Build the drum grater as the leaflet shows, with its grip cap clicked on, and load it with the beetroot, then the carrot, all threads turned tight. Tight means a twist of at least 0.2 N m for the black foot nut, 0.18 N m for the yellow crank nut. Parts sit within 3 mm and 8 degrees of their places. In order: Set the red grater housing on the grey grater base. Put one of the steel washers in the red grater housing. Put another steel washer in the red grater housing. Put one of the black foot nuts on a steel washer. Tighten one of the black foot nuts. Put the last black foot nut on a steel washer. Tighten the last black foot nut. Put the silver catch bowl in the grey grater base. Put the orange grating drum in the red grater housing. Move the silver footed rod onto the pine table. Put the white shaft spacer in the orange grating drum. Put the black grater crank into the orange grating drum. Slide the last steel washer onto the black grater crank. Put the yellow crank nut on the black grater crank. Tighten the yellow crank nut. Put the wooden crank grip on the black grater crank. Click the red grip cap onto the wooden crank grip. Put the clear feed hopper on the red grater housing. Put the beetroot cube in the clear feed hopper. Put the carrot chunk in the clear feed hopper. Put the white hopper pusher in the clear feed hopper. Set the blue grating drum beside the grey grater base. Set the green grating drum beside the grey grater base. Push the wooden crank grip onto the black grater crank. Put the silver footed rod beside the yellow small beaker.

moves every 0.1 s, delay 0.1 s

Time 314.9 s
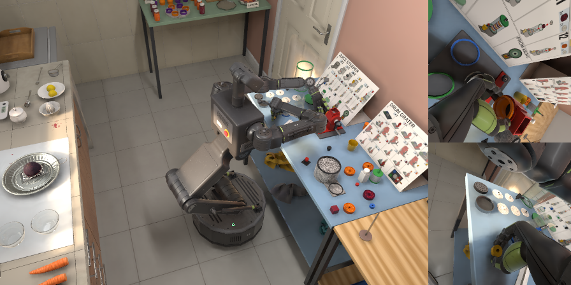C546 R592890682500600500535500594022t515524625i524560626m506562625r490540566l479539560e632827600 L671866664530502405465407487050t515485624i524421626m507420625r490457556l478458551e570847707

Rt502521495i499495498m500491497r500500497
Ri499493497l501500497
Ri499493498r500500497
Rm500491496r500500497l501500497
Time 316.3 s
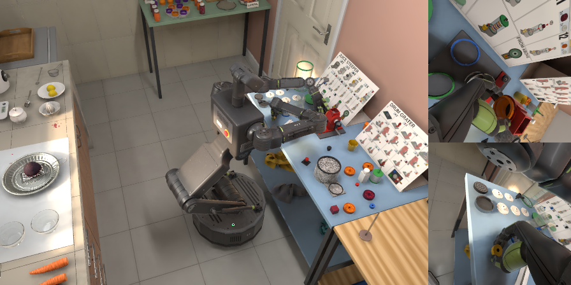C546 R592888682498600500536500593018t515527625i524560625m507561625r490541557l479541551e633826599 L671866664530502405465407487050t515485624i524421626m507420625r490457556l478458551e570847707

R510464494501507508500t501513497i499496499m499492497r499502499
R515467491502511512500l500501500
R518471488502512514500
R519474487502512514500t500513497
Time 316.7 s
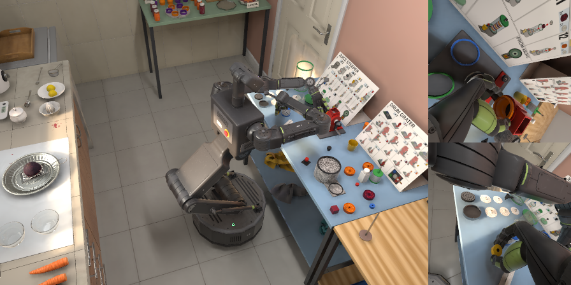C546 R597874678483598504548505587019t516527625i524561625m506561626r490543556l478542551e636821589 L671866664530502405465407487050t515485624i524421626m507420625r490457556l478458551e570847707

R521479487502513514500
R522483486502513514500
R523488484502513514500
R524492482502512514500
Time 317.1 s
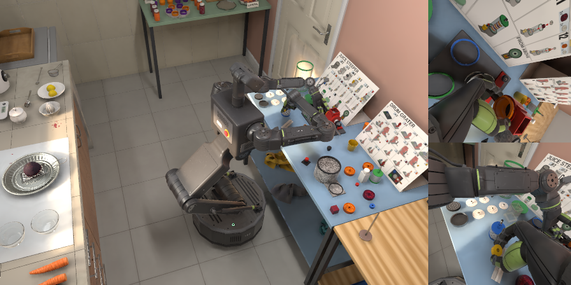C546 R606866673464592512562514577019t516527625i524561625m506561626r490543556l478542551e638822576 L671866664530502405465407487050t515485624i524421626m507420625r490457556l478458551e570847707

R526496480502512514500
R527498479502513514500
R527500479501513515500
R527501479502512515500
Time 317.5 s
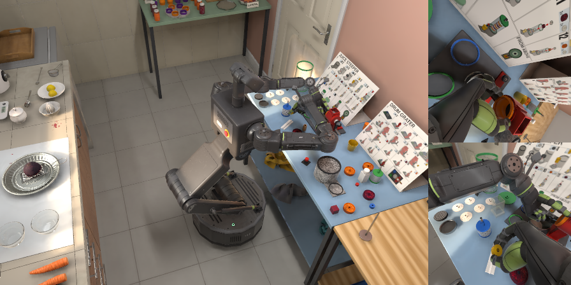C546 R618865665448582523571527565019t516527625i524561625m506561626r490543556l478542551e638827561 L671866664530502405465407487050t515485624i524421626m507420625r490457556l478458551e570847707

R526501479502512514500e495507470
R527501478502513514500
R526501479502513514500
R526502479501512514500
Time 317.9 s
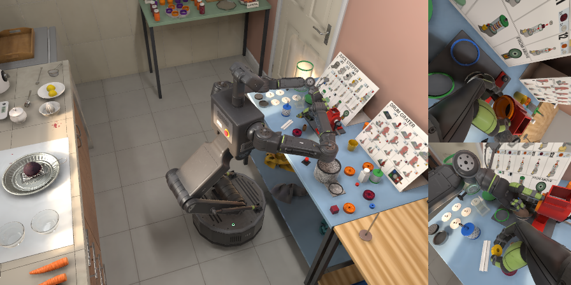C546 R629865656437569536575542552019t516527625i523561625m506561626r490543556l478542551e635830549 L671866664530502405465407487050t515485624i524421626m507420625r490457556l478458551e570847707

R526500479502512514500
R526500479502513514500
R526501479502513514500 Lt502464490
R525501479502512514500 L499499499500500499500
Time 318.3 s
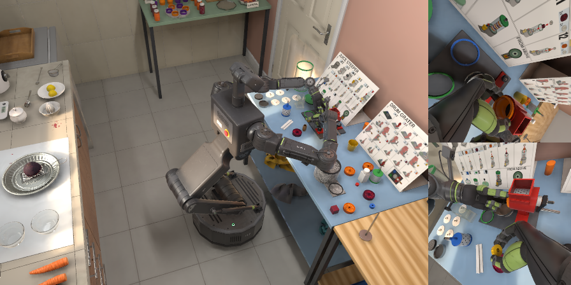C546 R641865648432553550573556539019t516527625i523561625m506561626r490543556l478542551e632833540 L671866664530502405465407487050t515485624i524421626m507420625r490457556l478458551e570847707

R525501479502512514500 L498499499502500494500
R525501479501513514500 L498499499503500488500
R525501479501513514500 L499499499504500485500
R524501479502512514500t499512497 L499499499504500485500
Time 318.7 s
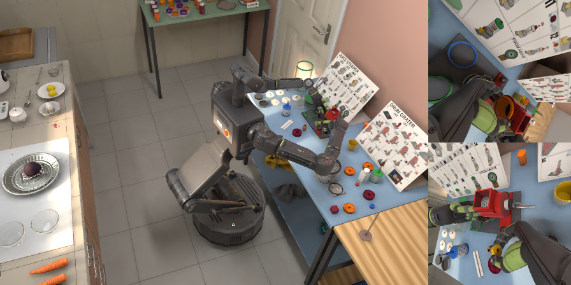C546 R653865639433537564565571528019t516527625i523561625m506561626r490543556l478542551e629835534 L671866664531502405452414483050t515485624i524421626m507420625r490457556l478458551e567850710

R524501479502512514500 L498499499504500485500e492511508
R525500479502513513500e497500494 L499499499504500485500
R524501479502513514500 L499499499504500485500
R524500479502513514500 L499499499504500486500
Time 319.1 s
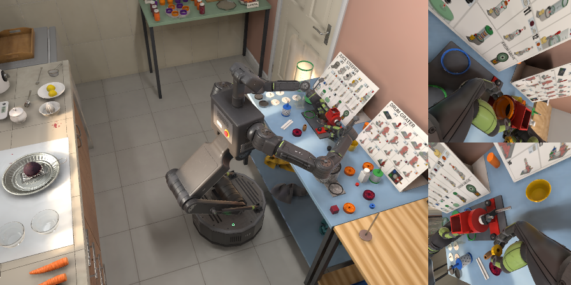C546 R664866630440521577553582519019t515527625i523561625m506561626r490543556l478542551e627836531 L671866664531502405435427478050t515485624i524421626m507420625r490457556l478458551e563855712

R524501480502512514500 L499499499503500491500
R524500481502512514500
R522501488502513514500
R521501497502513514500m499491496
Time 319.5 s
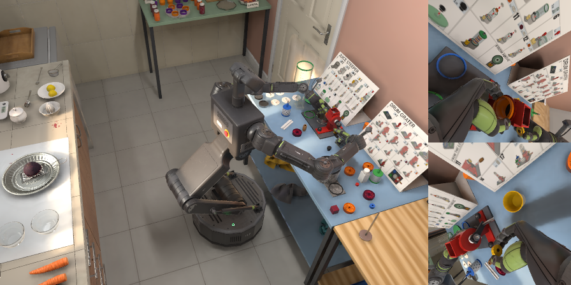C546 R675866623452507588537592513019t515527625i523561625m506561626r490543556l478542551e627837531 L671866664531502405430433476050t515485624i524421626m507420625r490457556l478458551e562856713

R519500510502513514500
R516499518502512513500
R509499514501507508500
hold
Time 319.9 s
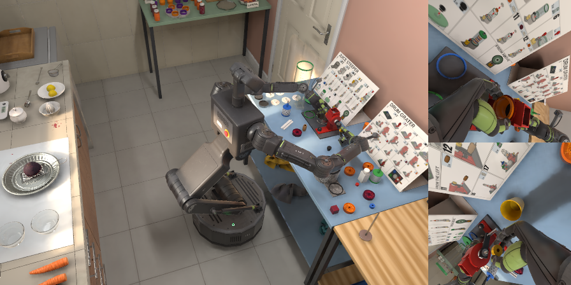C546 R683866629466498594522597510019t515527625i523561625m505561625r490543556l478542551e629839536 L671866664531502405430433476050t515485624i524421626m507420625r490457556l478458551e562857713

hold
hold
R498498505499501499500t500514496
R496497509i499495498m500490495
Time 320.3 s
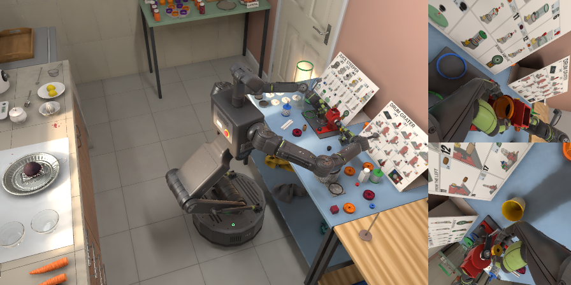C546 R683866629467498594522597510019t515527625i523561625m505561625r490543556l478542551e630839536 L671866664531502405430433476050t515485624i524421626m507420625r490457556l478458551e562857713

R495497511499501500500
R495498511499502500500
R496498509t500515496
R497498507499501499500t500516496
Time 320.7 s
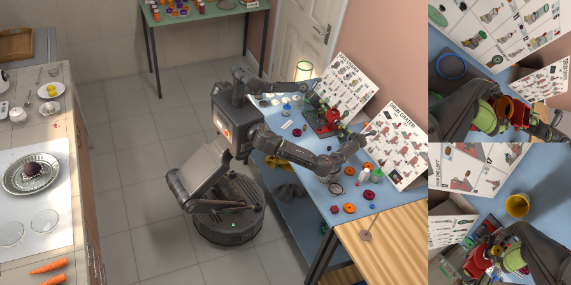C546 R681865634469499595522597508018t515527625i523560625m505560625r490543556l478542551e630838537 L671866664531502405430433476050t515485624i524421626m507420625r490457556l478458551e562857713

R497498505
R497498505500500500500
hold
hold
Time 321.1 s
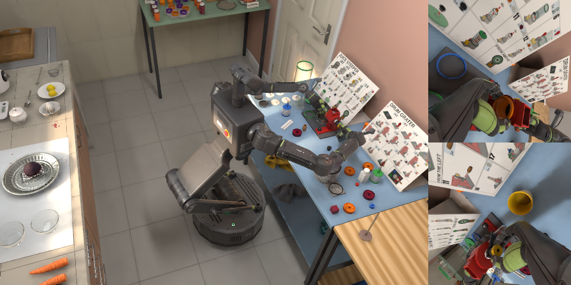C546 R681865636469500595523597507018t515527625i523560625m505560625r490543556l478542551e630838538 L671866664531502405430433476050t515485624i524421626m507420625r490457556l478458551e562857713

Rt500517496i500495499
Rm500490496
R498499501i499494498
R497499504t500517495m500489495
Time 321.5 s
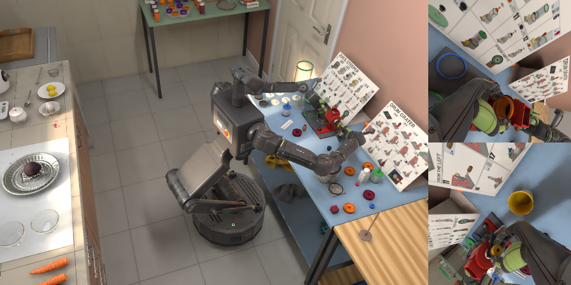C546 R681865636469500595523597508018t515527625i524560625m506561625r490543556l478542551e630838538 L671866664531502405430433476050t515485624i524421626m507420625r490457556l478458551e562857713

R497499506
R497498506
R498498504
hold
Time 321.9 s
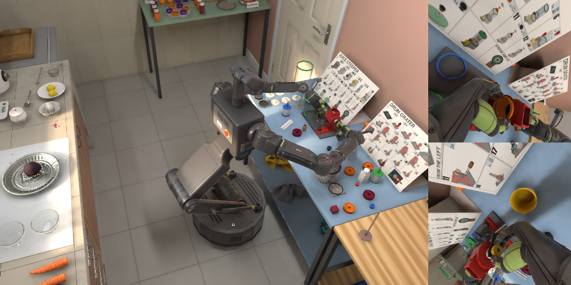C546 R680865638469500595523597507018t515527625i523560625m506561625r490543556l478542551e631838539 L671866664531502405430433476050t515485624i524421626m507420625r490457556l478458551e562857713

hold
R498497499t500513497i499496499m500492497
R499495498t500504499i500499500m500497499
R499495498t500499500i500501500m500501500
Rt500497500i500503500m500503500
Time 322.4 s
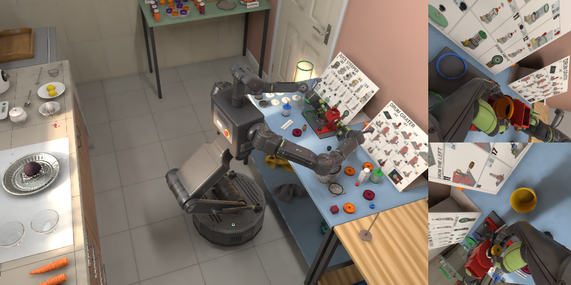C546 R680865637469500595523597507021t515527625i524562626m506563626r490543556l478542551e631838538 L671866664531502405430433476050t515485624i524421626m507420625r490457556l478458551e562857713

R498498499502505500500t500494500i500504500m500504500
R497499499503509499500t500494500i500509500m500509499r500498504l501498503
R496499499504511499500t500497500i500509500m500508499r500499504l500499503e493497485
R497500499504510499500i500505500r500498507l500499504
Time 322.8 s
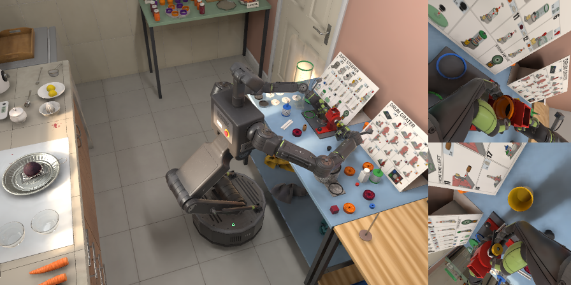C546 R680864637479496598524597509035t514521625i524571626m506571625r490541559l478541553e628838533 L671866664531502405430433476050t515485624i524421626m507420625r490457556l478458551e562857713

R498499500502506500500t500501500i500501500m500501500l500499502
Ri500499500m500499500r500500503l501498504
R499499500500501500500r500500502
Rm500499500r500500502l501500504
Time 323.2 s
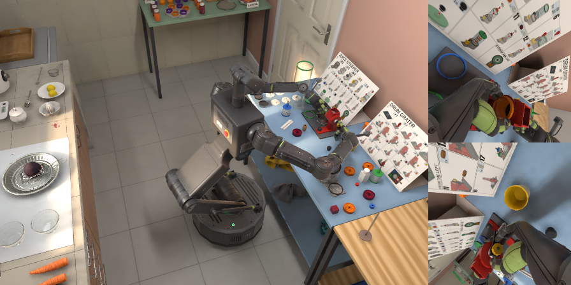C546 R680864637485494599525596509035t515522625i524572626m506572625r490541564l478539557e627837531 L671866664531502405430433476050t515485624i524421626m507420625r490457556l478458551e562857713

R498499500l500500502
Rr500500501
hold
R497497500
R486495497
